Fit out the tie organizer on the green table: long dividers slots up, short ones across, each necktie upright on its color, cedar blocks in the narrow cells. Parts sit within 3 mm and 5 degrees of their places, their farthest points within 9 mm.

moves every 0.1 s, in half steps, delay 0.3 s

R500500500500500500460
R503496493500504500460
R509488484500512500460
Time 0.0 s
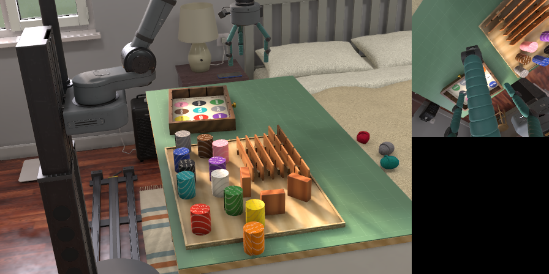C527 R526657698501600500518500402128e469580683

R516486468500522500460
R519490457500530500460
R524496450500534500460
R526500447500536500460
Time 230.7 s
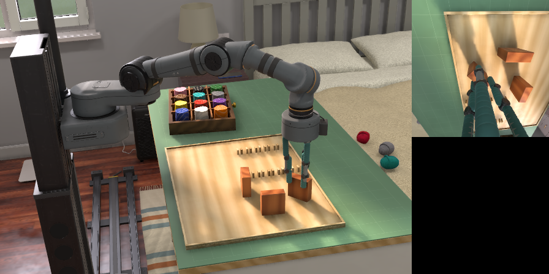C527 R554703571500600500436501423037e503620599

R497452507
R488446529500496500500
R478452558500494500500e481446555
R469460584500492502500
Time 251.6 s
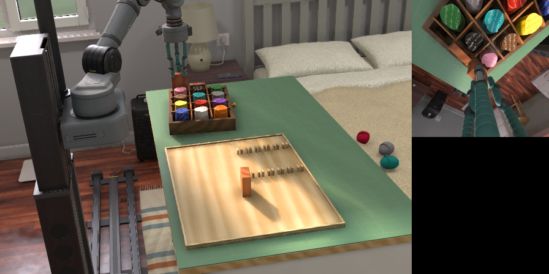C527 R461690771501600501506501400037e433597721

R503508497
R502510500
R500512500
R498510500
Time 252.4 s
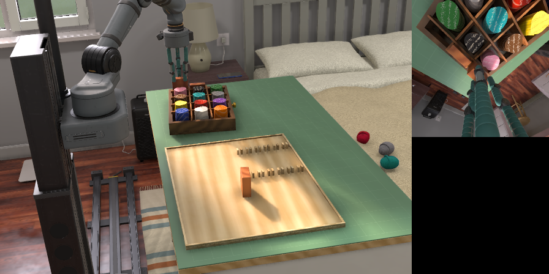C527 R462694770500600502506502400037e433599722

R500512500
R500512500
R500510500
R500510500
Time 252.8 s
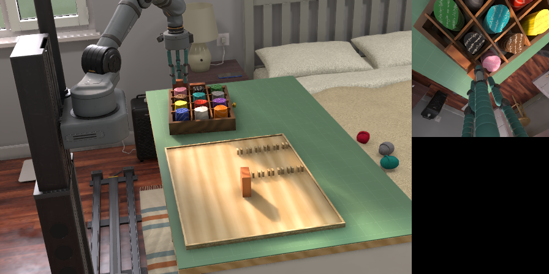C527 R462697770500600502506502400037e434600722

R500510500
R500510500
R500510500
R500510500
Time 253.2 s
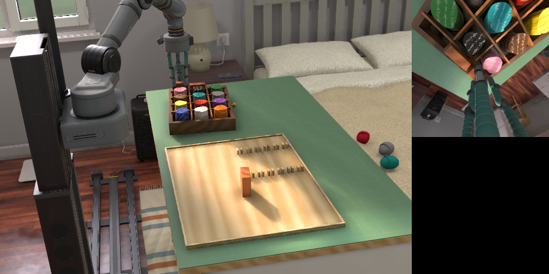C527 R462699771500600502506502400037e434601723

R500510500
R500510500
R500510500
hold
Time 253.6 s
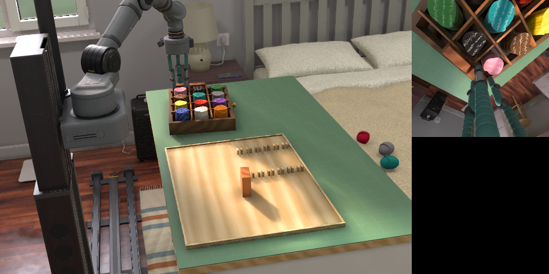C527 R462702771500600502506502400037e434602724

hold
R500500498
R500492498500500500500
R500482498
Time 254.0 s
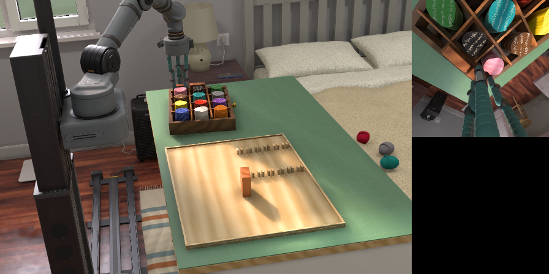C527 R462702771500600502506502400037e434602724

R498476498502500500500
R500478498
R500478500502500502500
R500478500
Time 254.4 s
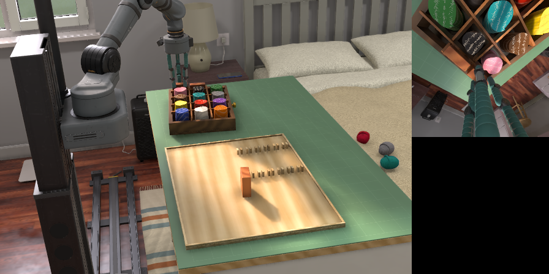C527 R462699770501600503506503400037e433600722

R500478500
R498480500502502502500
R498480502
R500478500
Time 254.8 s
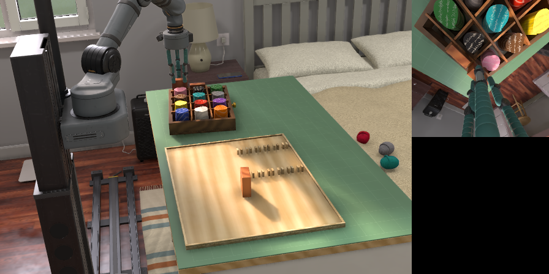C527 R462694770500600504506504400037e433597721

R500478500502500502500
R500480500
R502482500
R500488502
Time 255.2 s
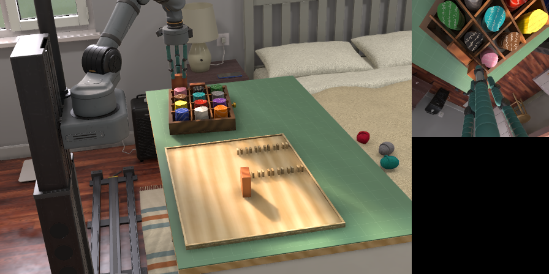C527 R461689770499600506505506400037e433595719

hold
R500500500
hold
hold
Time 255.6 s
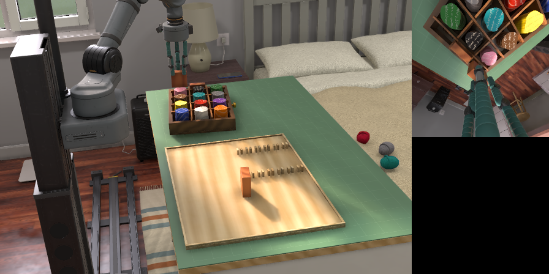C527 R461687771499600506505506400037e433594718

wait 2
R500502500
R500506500
R500508502
R500508502
R500508502
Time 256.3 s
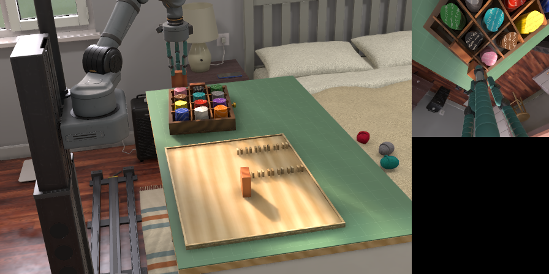C527 R462687770499600506505506400037e433594718

R500510500
R500510498
R502510498
R503510497
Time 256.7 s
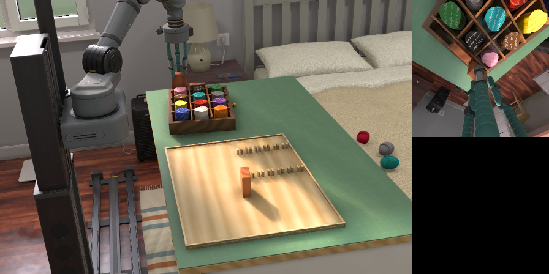C527 R462689771499600506505506400037e433595719

R503510497
R502510500
R500512500
R498512500
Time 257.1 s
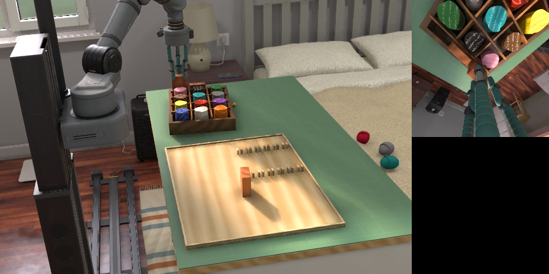C527 R462692770499600506505506400037e434596719

R498510500
R500510502
R500510500
R500510500
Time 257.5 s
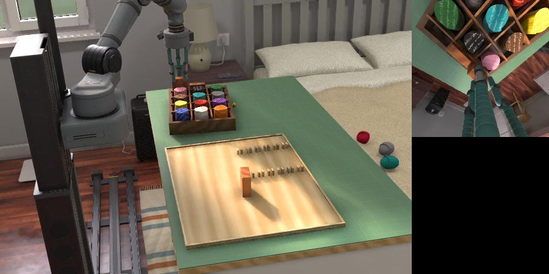C527 R462694770499600506505506400037e434597720

R498510500
R498510500
R500510500
R500510500
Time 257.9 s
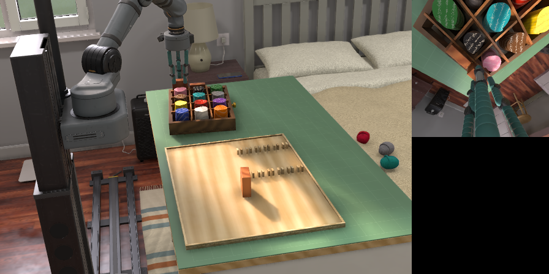C527 R462697770499600506505506400037e434598721

R500510500
R500510500
R500512500
R500512500
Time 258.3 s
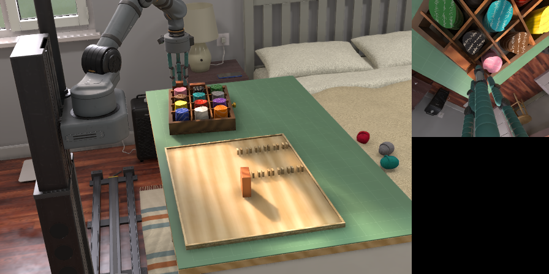C527 R462699770499600506505506400037e434599721

R500510500
R500508500
hold
R500504500
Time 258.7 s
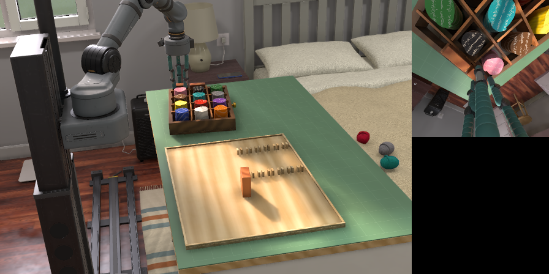C527 R462702770499600506505506400037e435600722

hold
hold
R500500500500500500500
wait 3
R500500500500500500510
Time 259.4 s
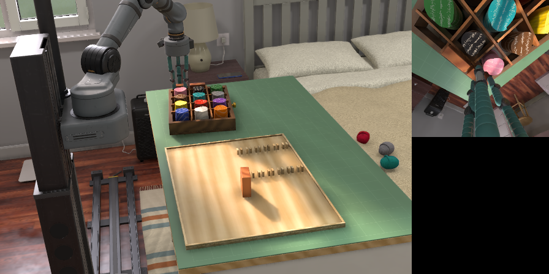C527 R462702770499600506505506400037e434600722

R500500500500500500509
hold
hold
hold
hold
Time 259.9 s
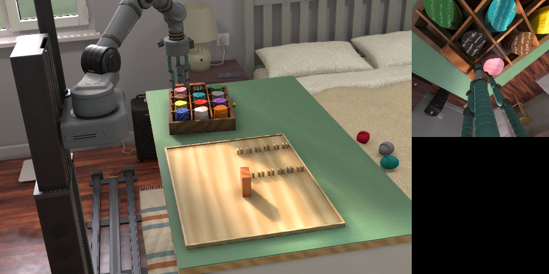C527 R462702770499600506505506400046e434600722

R500488500
R500474500
R500472500
R500478500
R500488502
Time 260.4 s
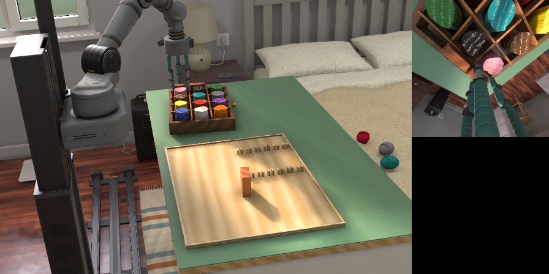C527 R462699770499600506505506400046e434598721

R500496502500500502500
hold
hold
B500501500
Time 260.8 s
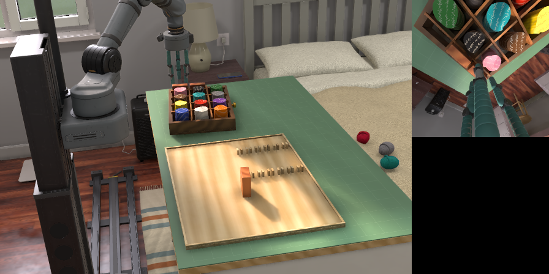C527 R462696771499600507505507400046e434597720

B501509500
B501521500
R501504504 B500529500
B500524500
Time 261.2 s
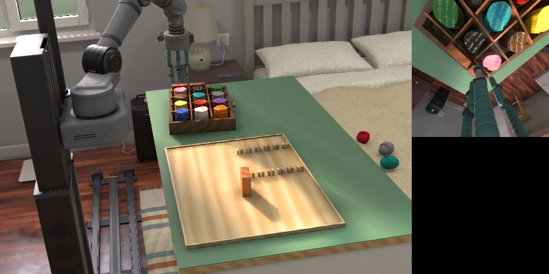C527 R462695771499600507505507400046e434597722

hold
hold
hold
hold
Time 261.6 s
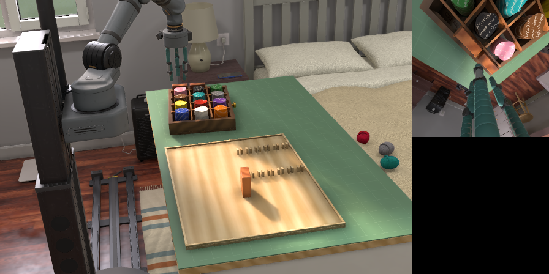C527 R460697782499600506505506400046e432597731

hold
hold
hold
hold
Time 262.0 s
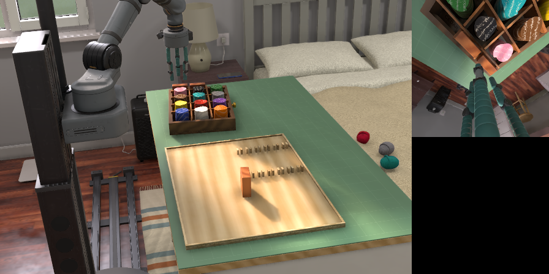C527 R460696781499600507505507400046e433597730

hold
R506494480500504500506
R513486456500510500500
R519484428500516500500
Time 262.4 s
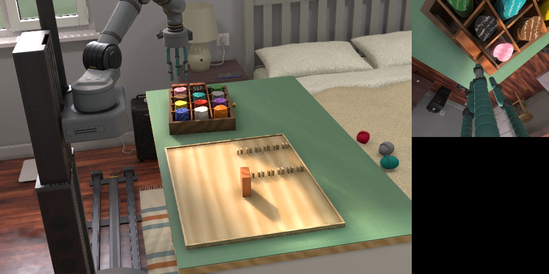C527 R460696781499600507505507400046e433597730

R523490409498520502500
R528494400497524503500
R529496398497524503500
R529496396496524501500
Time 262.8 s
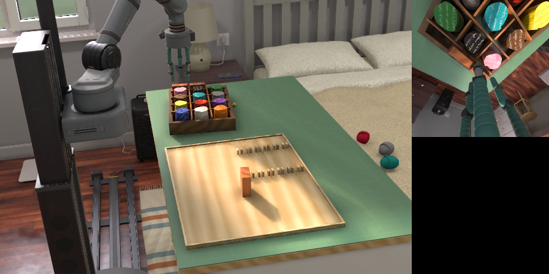C527 R464693766499600507494507400052e433590721

R529496396496524501500
R529496396498524502500
R529498398498524502500
R531498397496524501500
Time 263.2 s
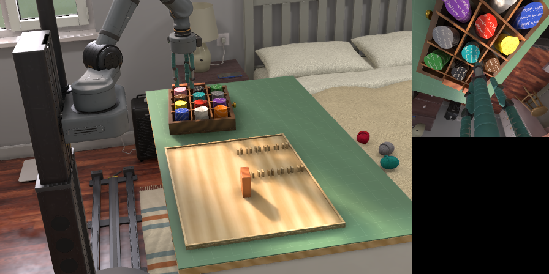C527 R471692743499600506476506403052e435583709

R529498398496524501500
R529500396496524501500
R531500395496524501500
R531500397497522503500e515498458
